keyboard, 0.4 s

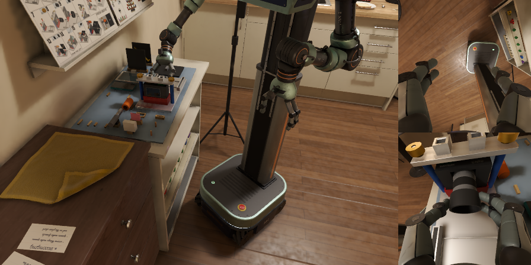R -171 693 1261, -10 60 -79, -98 8 19, 49, tips 0 -33 145, 12 32 146, -12 34 146. L 280 566 784, 0 100 0, -65 0 76, 100, tips 0 60 146, 12 -58 147, -12 -58 147. Base. Camera 789, 2 63 77, 100 -2 0

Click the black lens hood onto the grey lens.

R> d2 r5 w15 k1 x15 L> a1 f1 s2 B 0 0 0.1
